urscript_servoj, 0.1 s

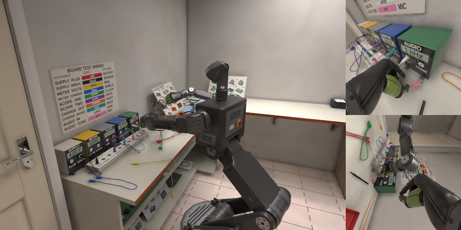R joints 69 52 -58 94 120 -40 -96, 590 -133 198, 75 39 -54, -26 91 31, 0, tips 15 43 123, 17 54 125, 6 44 68, -10 41 60, -22 41 55. L joints 79 5 -78 65 33 -107 137, 634 73 58, 39 -7 -92, -18 -98 0, 10, tips 15 -29 124, 16 -64 125, 6 -44 75, -10 -40 66, -21 -39 59. Torso joints 293. Base. Camera -581 1045 665, 65 -69 -32, -74 -68 -2
servoj([1.2111, 0.9025, -1.0101, 1.6338, 2.0980, -0.6935, -1.6752]) # right
rq_move(255) # right
set_thumb([0.015, 0.043, 0.123]) # right
set_index([0.017, 0.054, 0.125]) # right
set_middle([0.006, 0.044, 0.068]) # right
set_ring([-0.010, 0.041, 0.060]) # right
set_little([-0.022, 0.041, 0.055]) # right
servoj([1.3706, 0.0801, -1.3595, 1.1297, 0.5688, -1.8719, 2.3985]) # left
rq_move(228) # left
set_thumb([0.015, -0.029, 0.124]) # left
set_index([0.016, -0.064, 0.125]) # left
set_middle([0.006, -0.044, 0.075]) # left
set_ring([-0.010, -0.040, 0.066]) # left
set_little([-0.021, -0.039, 0.059]) # left
set_torso([0.293])
set_base([0.000, 0.000, 0.0000])

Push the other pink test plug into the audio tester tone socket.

servoj([1.2101, 0.9031, -1.0092, 1.6330, 2.0994, -0.6943, -1.6770]) # right
set_thumb([0.016, 0.046, 0.122]) # right
set_index([0.017, 0.052, 0.124]) # right
set_middle([0.006, 0.044, 0.069]) # right
set_little([-0.021, 0.041, 0.055]) # right
servoj([1.3802, 0.0362, -1.3571, 1.0345, 0.5828, -1.8574, 2.3587]) # left
rq_move(227) # left
set_index([0.015, -0.065, 0.125]) # left
set_ring([-0.010, -0.040, 0.067]) # left
set_little([-0.022, -0.039, 0.060]) # left
